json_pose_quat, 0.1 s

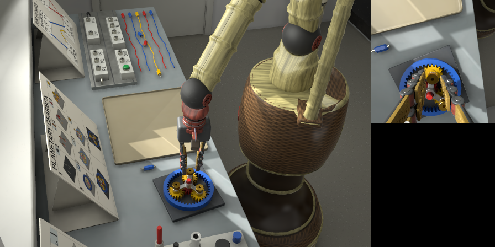R 340 451 87, 0 0 -100, -98 -22 0, 29. Base. Camera 265 1357 1085, 8 -73 -67, -99 -14 4
{"arm": {"position": [0.340, 0.451, 0.087], "rotation": [0.002, -0.780, 0.626, 0.001], "gripper": 0.029}, "base": [0.000, 0.000, 0.000]}

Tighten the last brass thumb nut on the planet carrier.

{"arm": {"position": [0.340, 0.452, 0.089], "rotation": [0.001, -0.914, 0.407, 0.001]}}
